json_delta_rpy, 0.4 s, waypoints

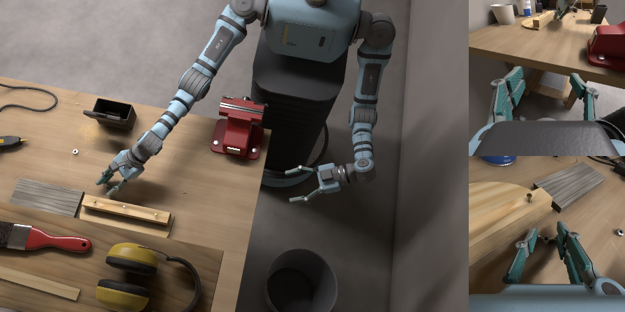R 638 -535 29, 50 -58 -64, -67 -73 14, 36. L 518 50 42, 31 -89 -34, -94 -33 0, 84. Camera 971 -57 1329, -37 -7 -93, -21 98 1

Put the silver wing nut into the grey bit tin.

{"right": {"position": {"x": 0.2, "y": 0.9, "z": 94.5}, "rotation": {"roll": 0.0, "pitch": 0.1, "yaw": -0.2}, "grip": 0.27}, "left": {"position": {"x": -0.5, "y": 0.1, "z": 94.2}}}
